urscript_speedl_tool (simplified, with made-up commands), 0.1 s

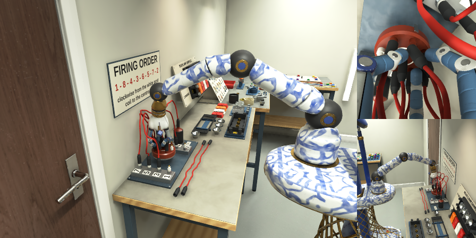R -103 487 942, -8 98 19, -92 -14 36, 27, tips 0 -21 147, 19 11 147, -18 10 147. Base. Camera 623, -1 37 93, 100 3 0

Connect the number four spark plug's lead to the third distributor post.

speedl(in_tool([0.008, 0.003, 0.003, -0.01, 0.09, 0.06]), a=5)
rq_move(215)
set_thumb([0.000, 0.025, -0.001])
set_index([0.023, 0.013, 0.001])
set_middle([0.018, -0.008, -0.002])
set_base([0.000, 0.000, 0.00])
